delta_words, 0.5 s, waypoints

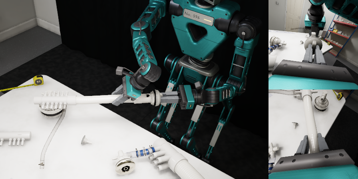R -55 824 973, -64 76 15, -8 -26 96, 33. L 136 827 987, -100 -1 -8, -8 -14 99, 12. Camera 1729, 1 62 78, 100 -2 0

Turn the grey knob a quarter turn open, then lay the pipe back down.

R up 1 near 2 tipnear 2 tipleft 1 close 32 L near 1 tipaway 2 open 64
